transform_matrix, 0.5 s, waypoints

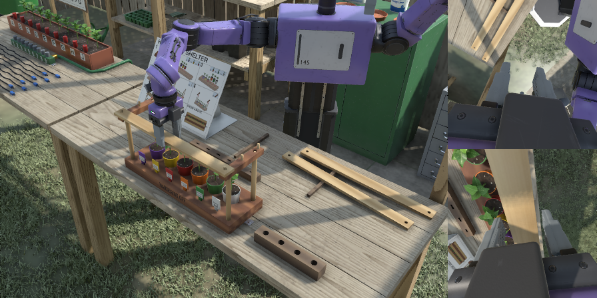R 580 -467 240, 0 0 -100, 82 -57 0, 56. L 311 99 562, 0 0 -100, -99 17 0, 36. Base. Camera 1683 -158 1008, -81 -10 -58, -12 99 -1
right matrix: 0.572 0.820 -0.002 0.580 0.820 -0.572 -0.002 -0.467 -0.003 -0.001 -1.000 0.240; gripper: 0.056
left matrix: -0.167 -0.986 -0.001 0.311 -0.986 0.167 0.000 0.099 0.000 0.001 -1.000 0.562; gripper: 0.036
base: 0.000 0.000 0.000

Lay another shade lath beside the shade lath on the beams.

right matrix: 0.579 0.815 0.000 0.578 0.815 -0.579 0.002 -0.459 0.001 -0.001 -1.000 0.265; gripper: 0.058
base: 0.000 0.000 0.001
